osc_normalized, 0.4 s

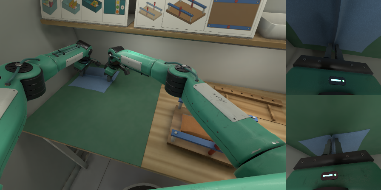R 778 146 16, 17 38 -91, -92 39 -1, 13. L 856 334 16, 16 38 -91, -92 39 0, 12. Base. Head -6 46. Camera 135 -7 515, 69 -7 -72, -10 -99 0

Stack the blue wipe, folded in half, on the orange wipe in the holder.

[0.001, -0.002, -0.005, 0.004, 0.002, 0.002, 0.84, -0.004, -0.002, 0.000, 0.000, 0.000, 0.000, 0.85, 0.000, 0.000, 0.000, 0.000, 0.000]
